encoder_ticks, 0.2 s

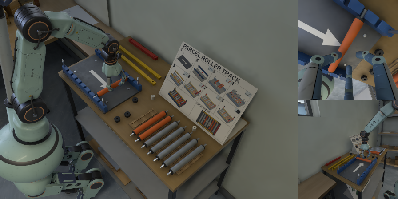R joints -11 2 121 -2 46 86, 357 68 76, 0 1 -100, 27 -96 -1, 42, tips 0 -27 147, 25 16 147, -25 18 148. Torso joints 138. Base. Camera 83 -930 1108, 28 60 -75, 90 -43 0
1928,2069,3420,2020,2572,3030,42,0,-27,147,25,16,147,-25,18,148,138,0,0,2048

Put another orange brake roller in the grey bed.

2017,2059,3380,2045,2620,2932,41,0,-28,147,25,15,146,-25,15,147,138,0,0,2048
